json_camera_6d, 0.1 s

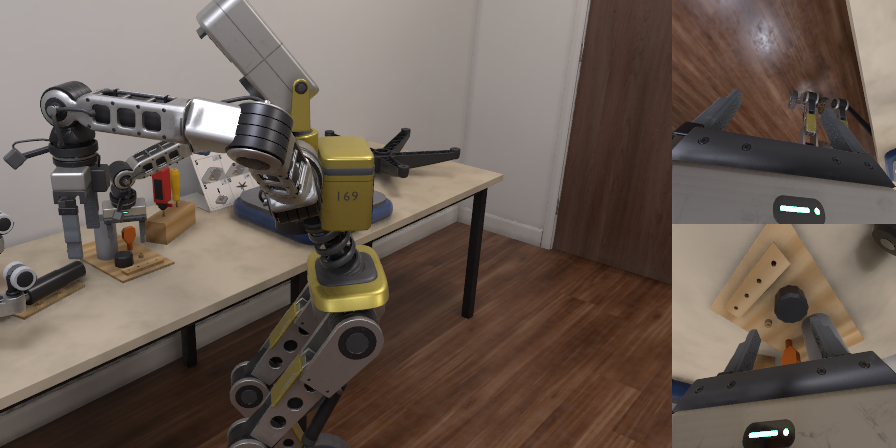R -582 43 1942, -9 82 56, -95 10 -30, 70. L -397 18 1099, -3 93 38, -10 -38 92, 110. Base. Camera 1528, 2 -93 -38
{"right": {"position": [-0.582, 0.043, 1.942], "rotation": [0.302, 0.558, -0.773, -0.949, 0.100, -0.299], "gripper": 0.070}, "left": {"position": [-0.397, 0.018, 1.099], "rotation": [-0.994, 0.015, -0.106, -0.104, -0.378, 0.920], "gripper": 0.110}, "base": [0.000, 0.000, 0.000]}

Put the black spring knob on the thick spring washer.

{"right": {"position": [-0.596, 0.048, 1.936], "rotation": [0.396, 0.541, -0.742, -0.911, 0.135, -0.389], "gripper": 0.070}, "left": {"position": [-0.397, 0.018, 1.099], "rotation": [-0.994, 0.016, -0.106, -0.104, -0.378, 0.920], "gripper": 0.110}, "base": [0.000, 0.000, 0.000]}
